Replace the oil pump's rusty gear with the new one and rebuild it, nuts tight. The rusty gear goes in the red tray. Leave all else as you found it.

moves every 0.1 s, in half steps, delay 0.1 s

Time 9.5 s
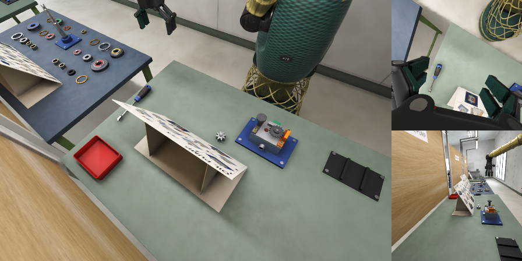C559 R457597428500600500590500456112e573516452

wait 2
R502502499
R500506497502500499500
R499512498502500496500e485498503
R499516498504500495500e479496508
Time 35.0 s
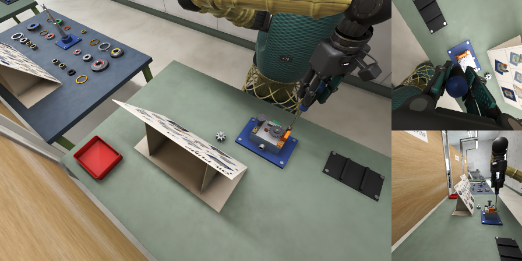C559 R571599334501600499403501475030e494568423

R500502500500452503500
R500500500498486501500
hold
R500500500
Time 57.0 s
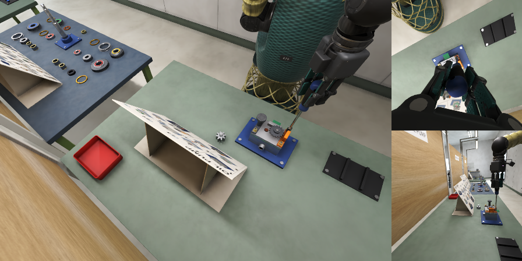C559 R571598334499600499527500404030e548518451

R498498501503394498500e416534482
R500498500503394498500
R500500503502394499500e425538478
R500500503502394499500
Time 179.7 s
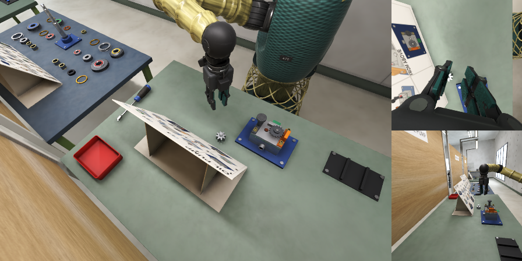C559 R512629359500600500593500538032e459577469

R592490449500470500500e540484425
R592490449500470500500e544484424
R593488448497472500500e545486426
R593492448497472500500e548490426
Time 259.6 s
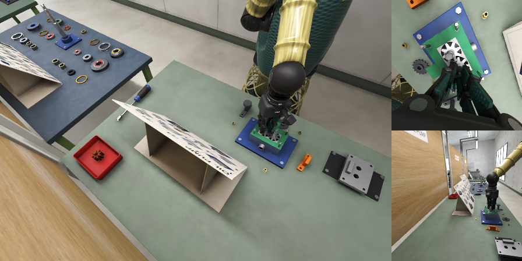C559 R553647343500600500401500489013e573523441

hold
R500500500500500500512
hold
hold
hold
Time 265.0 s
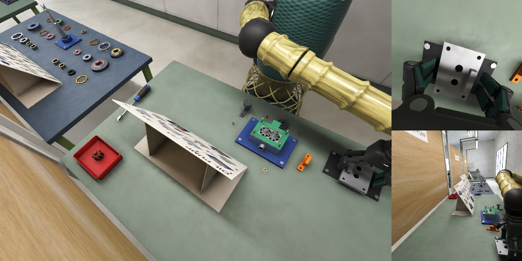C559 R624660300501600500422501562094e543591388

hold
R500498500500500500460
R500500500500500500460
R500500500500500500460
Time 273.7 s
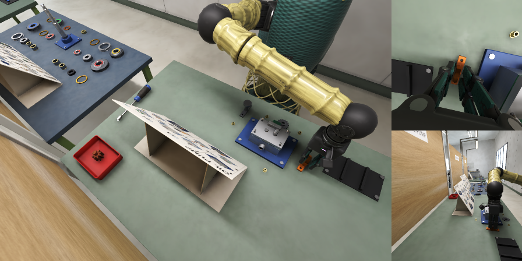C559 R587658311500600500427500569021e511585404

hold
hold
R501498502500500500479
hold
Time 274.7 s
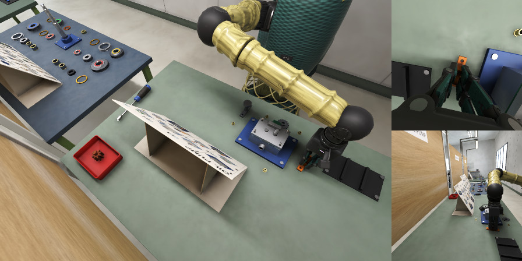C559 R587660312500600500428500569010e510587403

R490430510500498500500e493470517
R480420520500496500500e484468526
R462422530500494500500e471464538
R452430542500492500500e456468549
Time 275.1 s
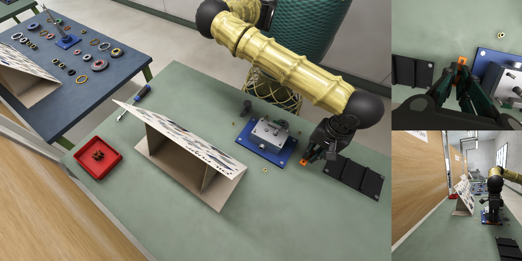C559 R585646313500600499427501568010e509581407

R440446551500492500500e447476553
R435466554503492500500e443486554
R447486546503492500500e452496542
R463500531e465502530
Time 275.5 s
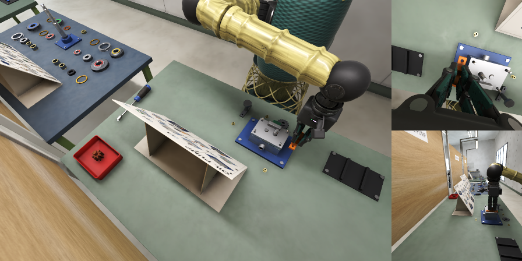C559 R572634324500600499423501564010e497575418

R482506516
hold
R500500500500498500500
hold
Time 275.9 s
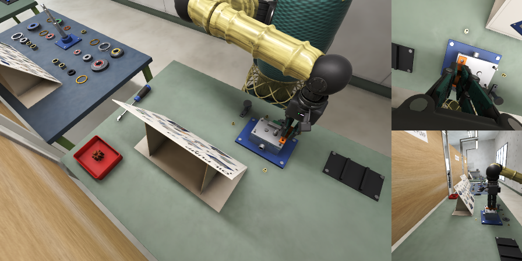C559 R567634328500600499422500562010e493575423

R500500500500500500500
hold
R503508500
R500516500500502500500
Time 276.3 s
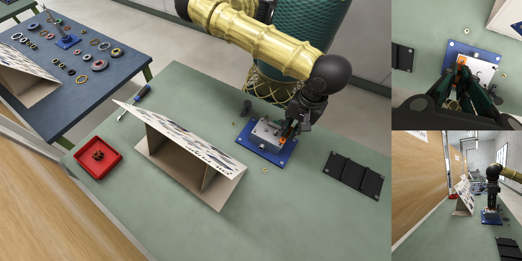C559 R567635328500600499421501562010e493576423

R500516500
R500512500
hold
hold
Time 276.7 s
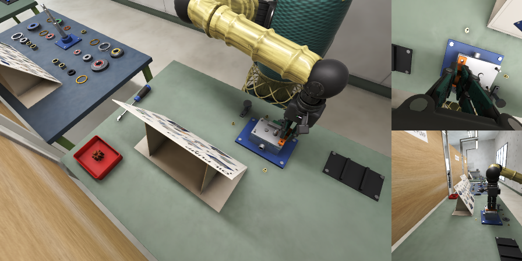C559 R567638328500600499422501562010e492576422

hold
R500508500
R500516500
R500516500
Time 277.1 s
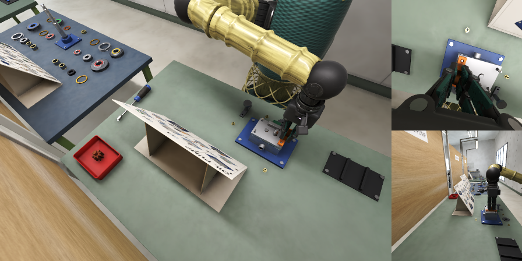C559 R567639328500600499422501562010e492577422

R501510502
hold
hold
hold
R500502500500500500511
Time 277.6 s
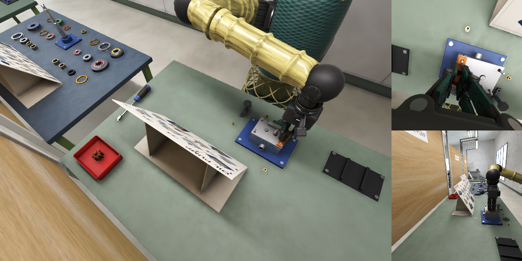C559 R567641328500600500422500562010e492577422

hold
hold
hold
R502498499
hold
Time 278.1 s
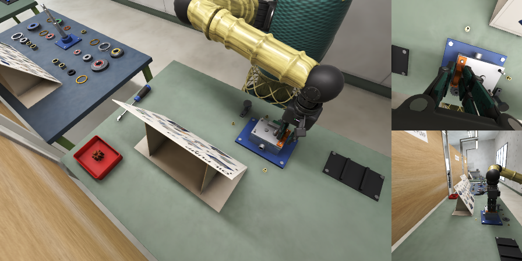C559 R567641328500600500422500562021e492578422

hold
hold
R498478504e498496504
R494456512e497486512
R483444534e483476532
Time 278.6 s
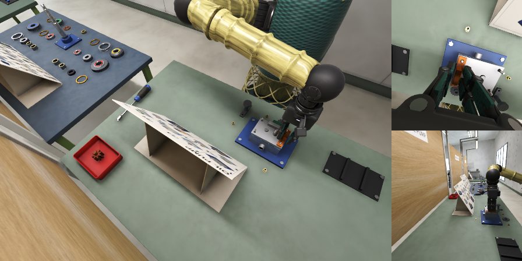C559 R567640328500600500422500562021e492577422

R473448559e466476552
R463466579e454484566
R457488588503498500525e446494571
R456506589e442504574
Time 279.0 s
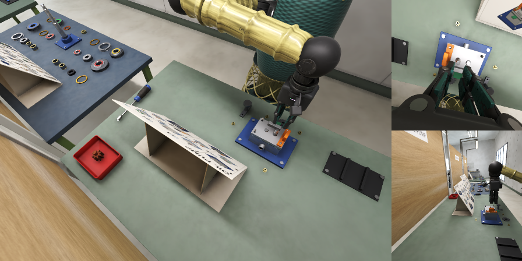C559 R562629340500600499422501562021e485573433

R457516588e442508574
R457524588e445514574
R459528586e447518573
R461538583e450524571
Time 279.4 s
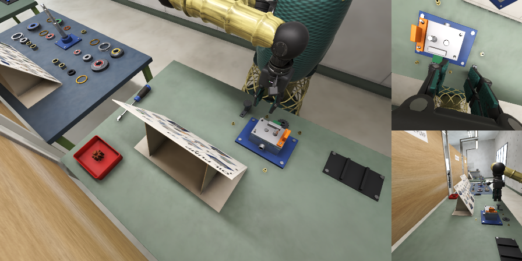C559 R552632359500600499421500562046e472574449

R463546576e455526564
R474550553e466528545
R487544529500498500500e478524521
R497528512
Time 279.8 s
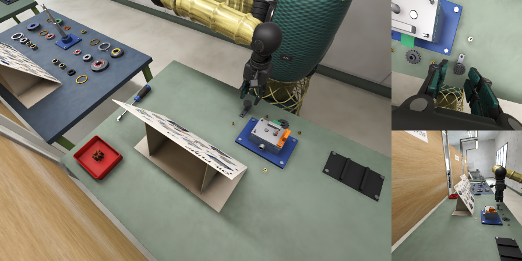C559 R544641374500600500421501562046e463580462

hold
hold
hold
R500518497
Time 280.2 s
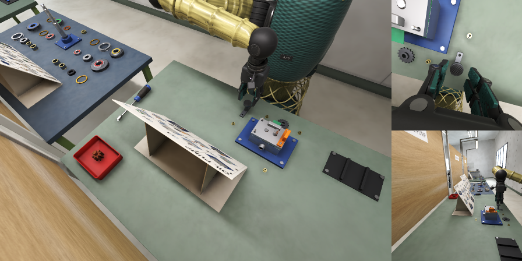C559 R544645376500600500421500561046e461581463

R499536496
R499542496
R500534500
R501518502
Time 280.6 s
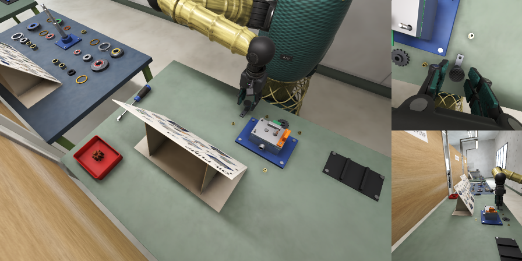C559 R543652375500600500421500561046e461583462

R500506500
hold
R500500500503500500460
R502498499503500500460
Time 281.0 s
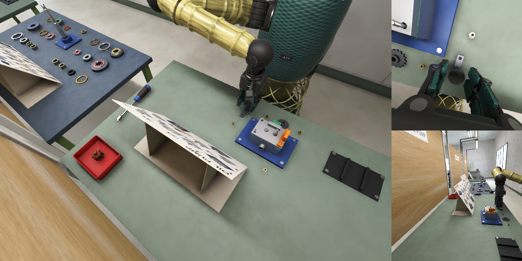C559 R543653375500600500421500561046e460584462

R502500499500500500460
R500500500498502501465
hold
R502500499500500500500
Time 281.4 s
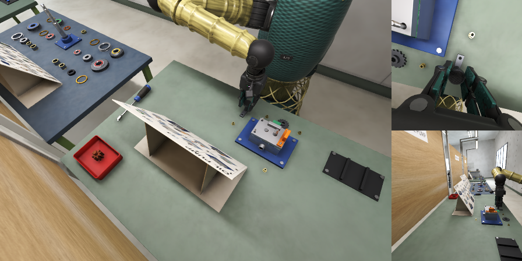C559 R543653375500600500421500561031e461584461

hold
hold
R501500502
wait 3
R500476497e501498502
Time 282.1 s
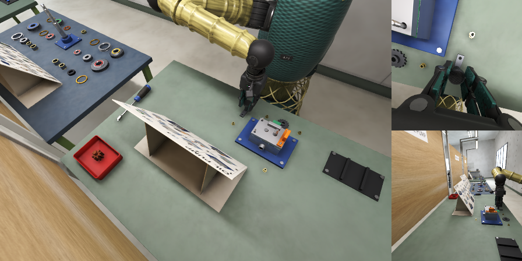C559 R543653375500600500421500561031e461584461

R501448492e507486503
R504422478e515472494
R506412461e524464482
R509422437e536464461
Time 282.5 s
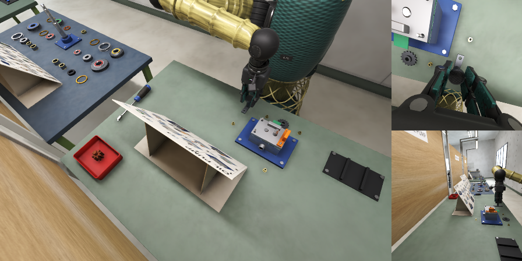C559 R544641372500600500421500561031e462581461

R512438417e542474442
R513454405500502500500e547480432
R513468405e548486430
R511488420e539494442
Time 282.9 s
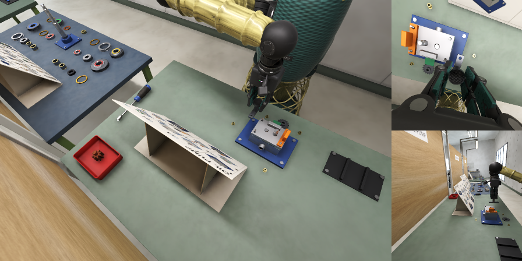C559 R546628354500600502421499562031e471575450

R509502441498500501500e527502456
R503506470
R501502492
hold
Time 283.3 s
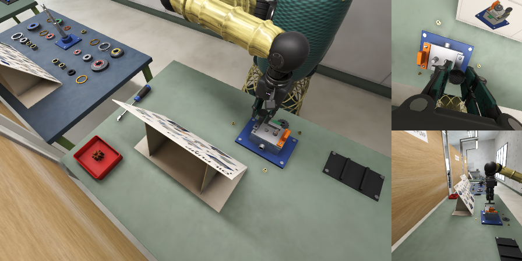C559 R547628343500600501422499562031e478574440

hold
R500508500
R499514498500498500500
R499516498
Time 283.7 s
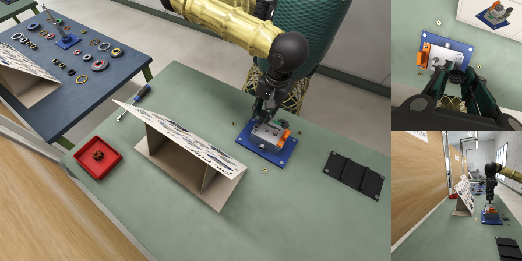C559 R548630343500600501421499562031e477575440

R502512499
hold
R501500502
hold
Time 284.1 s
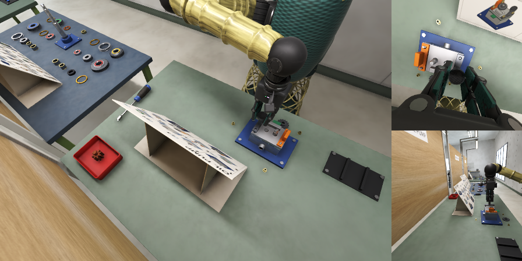C559 R548632343500600501421499561031e477575440

hold
R500508500
R502516499
R502516499
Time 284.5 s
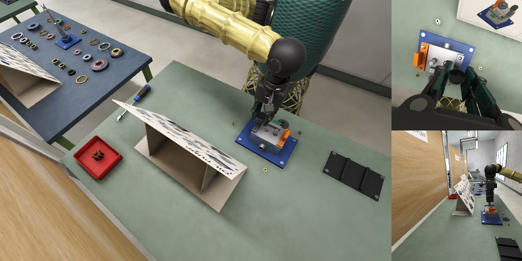C559 R547633343500600501421499561031e477576440

R501508502
R501502502
hold
hold
R502502499500500500515
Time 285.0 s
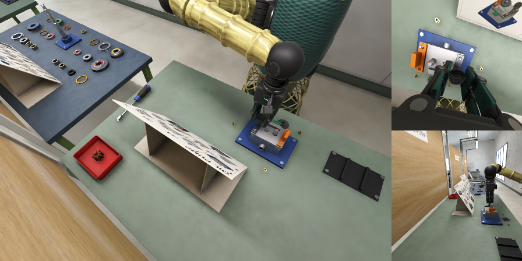C559 R547635343500600501421499561031e477576440

hold
hold
hold
hold
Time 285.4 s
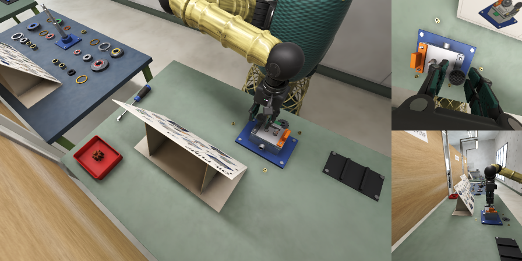C559 R548635343500600501421499561046e477576440

hold
R505478504500506500500e504492502
R515456507500520500500e511478505
R535456514500548500500e522460504
R552472521500576500500e531450505
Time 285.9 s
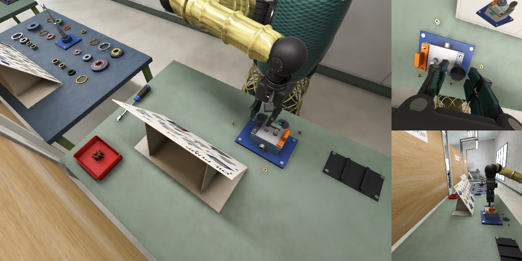C559 R549630344500600501425500566046e478574440

R562492524500588500500e535448504
R564506528500590500486e538450502
R565520525500592500500e540452501
R563532526500592500500e540456498
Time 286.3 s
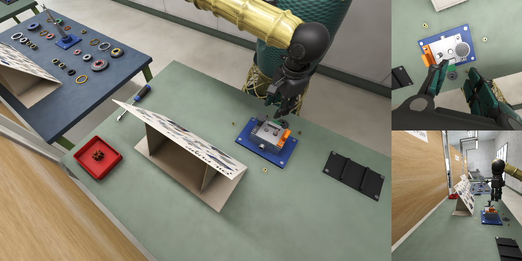C559 R561628349500600500477500597045e485563441

R563550526500590500500e543460494
R559564524500584500500e543466488
R546580519500566500500e536480481
R532588514499546498500e524496475
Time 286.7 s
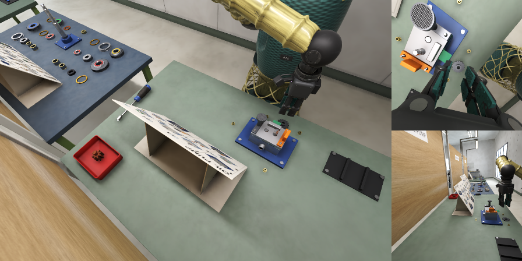C559 R575638354500600500543500590032e495554440

R517578507499526498500e511508477
R508558504499512498500e503514480
R501530502
hold
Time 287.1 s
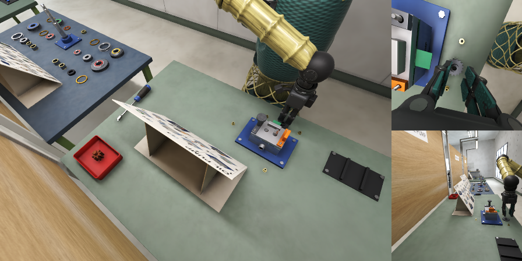C559 R579655356500600500563500578032e498555435

hold
hold
R499514496
R496528491
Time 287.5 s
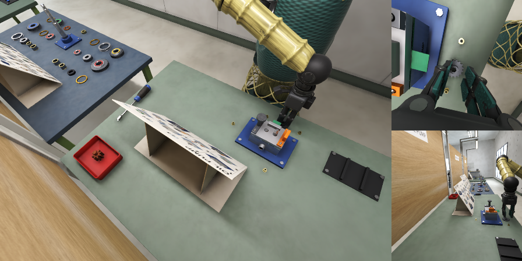C559 R579656356500600500563500578032e498555435

R494532492
R496528495
R500516500
hold
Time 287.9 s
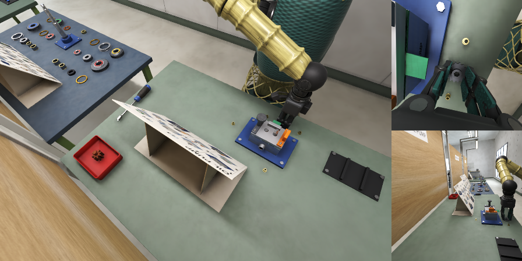C559 R578662355500600500563500578032e498557432

R500502500
R500502500501500502468
hold
R500502500500500500500
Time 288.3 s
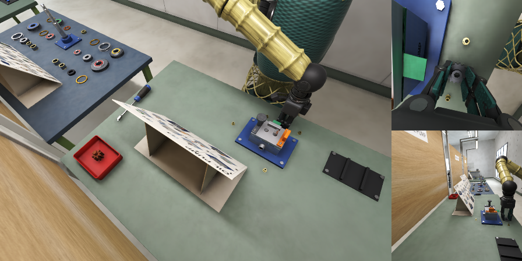C559 R578662355500600500563500578031e499557432

hold
hold
hold
R500476500e496498508
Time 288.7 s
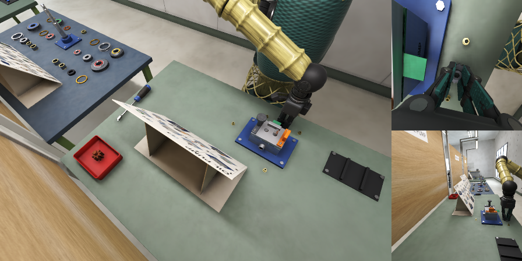C559 R578662355500600500563500578016e499557432

R498446497e494490519
R493416490e497478527
R487400482e500474527
R474402467e500482520
